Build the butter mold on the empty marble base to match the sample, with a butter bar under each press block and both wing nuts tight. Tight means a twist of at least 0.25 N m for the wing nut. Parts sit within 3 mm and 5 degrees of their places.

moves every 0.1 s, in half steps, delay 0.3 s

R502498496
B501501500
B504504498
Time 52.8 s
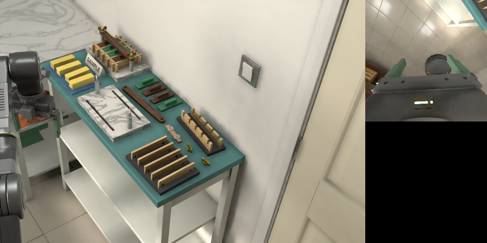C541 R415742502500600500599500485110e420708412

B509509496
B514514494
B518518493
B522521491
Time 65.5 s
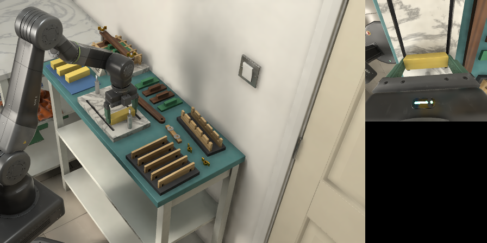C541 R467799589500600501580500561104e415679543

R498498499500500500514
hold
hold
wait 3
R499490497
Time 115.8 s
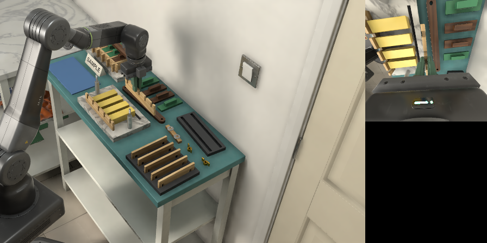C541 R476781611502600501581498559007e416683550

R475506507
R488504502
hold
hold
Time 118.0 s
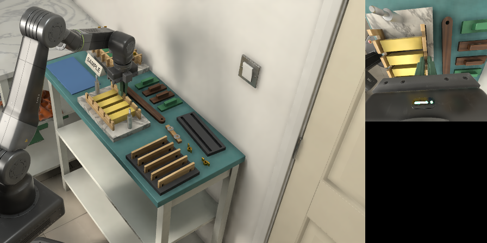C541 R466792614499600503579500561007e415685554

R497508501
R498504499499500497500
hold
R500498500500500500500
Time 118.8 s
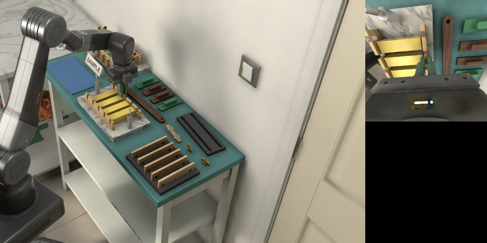C541 R466794615500600500580500560007e415686556

hold
R498496499
R498480499
R502464494500502500500
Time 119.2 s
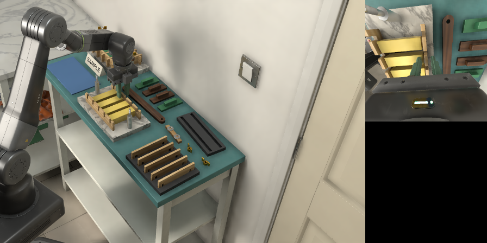C541 R466794615500600500580500560024e415686555

R511456472500518500500
R523456449500534500500
R531458431500546500500
R536464418500556500500
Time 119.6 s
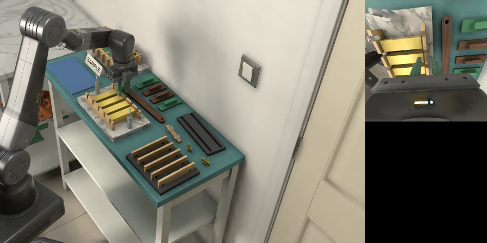C541 R466790615500600500580500560024e414685554

R538468414500560500500
R538468414500558500500
R539474412500558500500
R539482410498560499500
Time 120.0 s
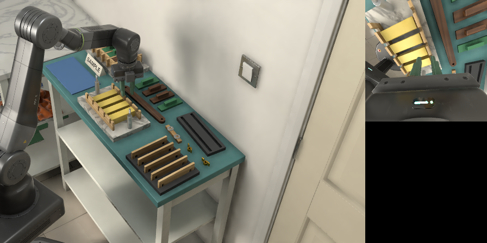C541 R474781598500600500597500524024e414678541

R539496410498562499500
R539510412500560500500
R537528416500558500500
R535540421498554499500
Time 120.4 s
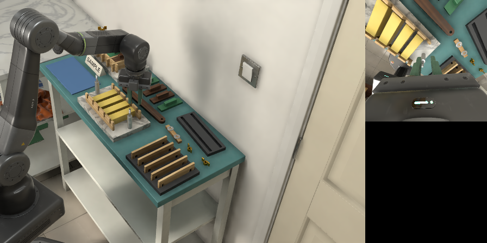C541 R483776579500600500598500479024e415675531

R531544431498548499500
R525542439500542500500
R520532452500532500500
R515524463498524499500
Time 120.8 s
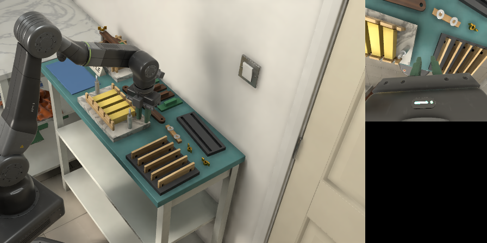C541 R491783561500600500580500440024e420676527

R508516475498516499500
R504508484500510500500
R500502494
hold
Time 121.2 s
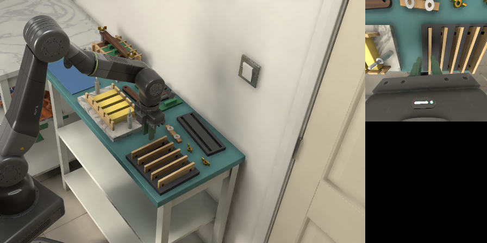C541 R495790552499600500564500423024e425677526

hold
hold
R498506499
R499516502
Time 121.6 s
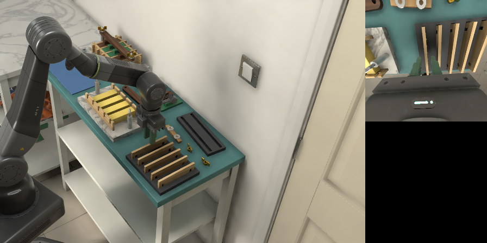C541 R496791550499600500562501422024e425678526

R499524502
R498524499
R498520499
R498514499
R498508499
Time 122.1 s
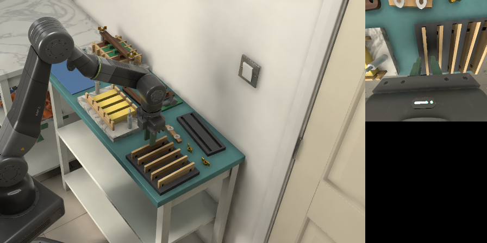C541 R496795551499600500562500422024e427679528

R498504499
hold
hold
hold
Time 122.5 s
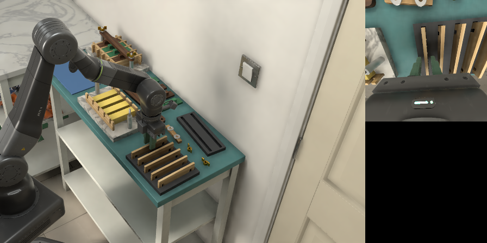C541 R496798551499600500562500422024e429680528

R498500499501500498476
hold
hold
hold
hold
